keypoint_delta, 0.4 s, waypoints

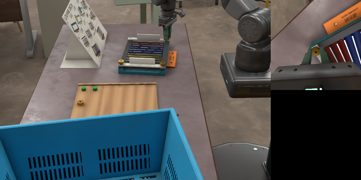R 147 891 1965, 0 100 0, -55 0 -84, 24. Base. Camera 951, -1 53 85, 100 2 0

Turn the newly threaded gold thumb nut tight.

R500500500509500513491500489 B500500500
